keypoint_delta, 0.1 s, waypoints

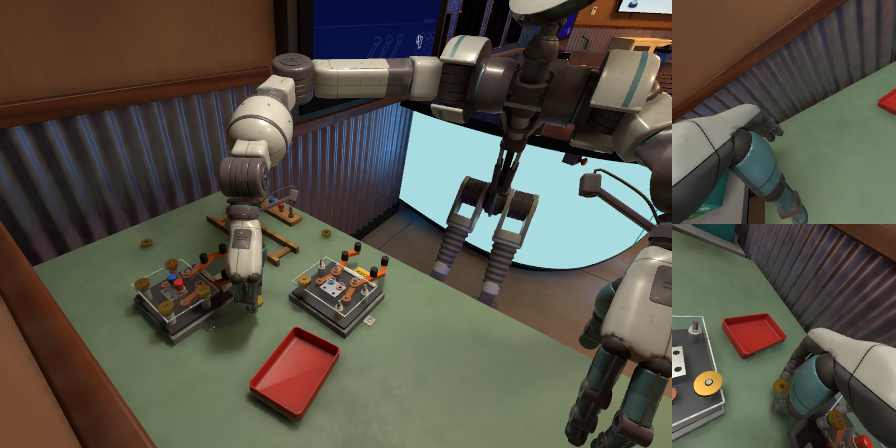R -151 533 498, 0 100 0, -1 0 -100, 10, tips 21 36 153, 24 79 155, 9 54 82. L 311 359 221, -1 100 0, 55 0 84, 119, tips 21 14 152, 30 -130 154, 6 -130 154. Base. Camera 600, 2 56 83, 100 -4 0

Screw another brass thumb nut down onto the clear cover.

R579468493499499492502499512t502513496i502487496m500501498 L499500500502499501502501500 B500500501
